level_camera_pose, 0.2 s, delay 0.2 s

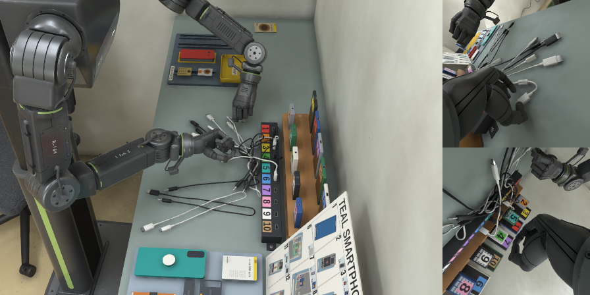R 40 994 959, 87 14 -48, 49 0 87, 0, tips 14 33 90, 16 42 91, 5 37 57, -8 35 50, -18 33 46. L 63 1093 1221, 2 100 -1, 37 0 93, 12, tips 14 -22 91, 14 -57 92, 6 -36 62, -8 -34 55, -18 -33 50. Base. Camera 1109, 0 71 71, 100 0 0
R510749490587514452549500587000t500500500i500500500m500500500r500500500l500500500 L516773555502600499537500593012t500500500i500500500m500500500r500500500l500500500 B500500500

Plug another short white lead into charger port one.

Rt500501499i501498498m500500499 L515778555503600498536501593012i499500500m500500499r500500499
